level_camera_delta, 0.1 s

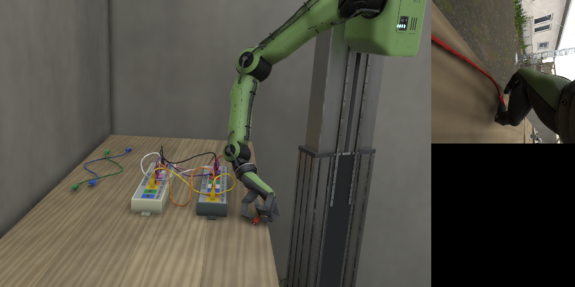R 139 537 1114, -23 75 -62, 94 0 -35, 14, tips 17 26 106, 17 68 107, 6 43 74, -10 40 66. Base. Camera 543, 1 27 96, 100 -4 0

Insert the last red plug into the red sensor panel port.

R499507500499502500501t500500500i499500500m500500500r500500499 B500500500
